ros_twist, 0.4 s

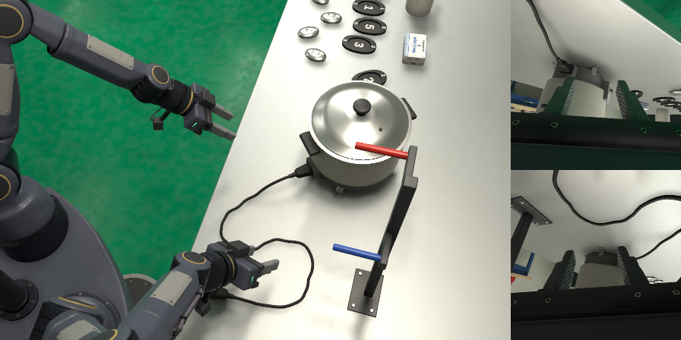R 443 -227 931, 69 7 -72, -33 91 -23, 55. L 563 95 939, 58 -37 -73, 43 90 -12, 54. Base. Camera 248 -612 1993, 24 46 -85, 84 -54 -5

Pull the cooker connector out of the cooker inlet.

right_twist: {linear: {x: 0.056, y: 0.065, z: -0.078}, angular: {x: 0.25, y: -0.25, z: -0.63}}
right_gripper: {position: 0.055}
left_twist: {linear: {x: 0.068, y: -0.166, z: -0.069}, angular: {x: 0.11, y: -0.19, z: 0.27}}
left_gripper: {position: 0.054}
cmd_vel: {linear: {x: 0.000, y: 0.001}, angular: {z: -0.002}}
